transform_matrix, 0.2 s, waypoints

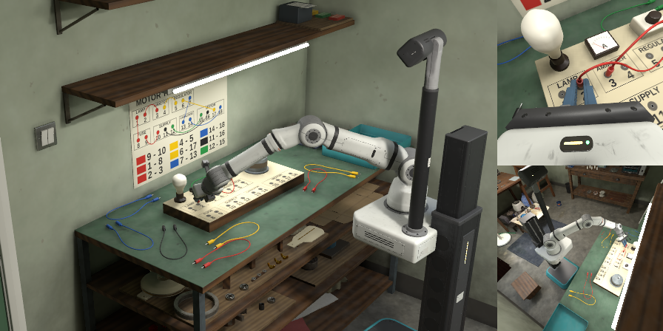R 670 498 75, 70 -19 -69, -26 -97 0, 12. Base. Camera -1267 2177 1337, 65 -65 -40, -71 -71 1
matrix: 0.668 -0.262 0.697 0.670 -0.181 -0.965 -0.189 0.498 0.722 0.000 -0.692 0.075; gripper: 0.012
base: 0.000 0.000 0.000

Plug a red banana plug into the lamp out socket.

matrix: 0.671 -0.262 0.694 0.671 -0.181 -0.965 -0.190 0.497 0.719 0.002 -0.695 0.069; gripper: 0.000
